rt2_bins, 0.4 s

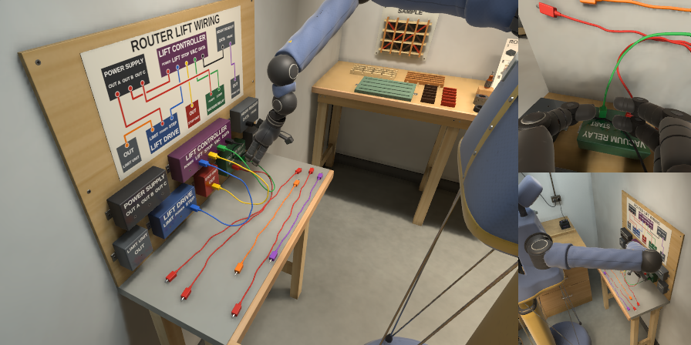R 755 -236 124, 42 -11 -90, 2 99 -11, 24, tips 0 -24 158, 15 22 161, -15 23 160. Base. Camera 335 681 768, 33 -74 -58, -91 -40 0

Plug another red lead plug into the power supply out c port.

0 120 128 131 128 128 128 214 128 128 128 128 128 128 128 128 128 128 128 128
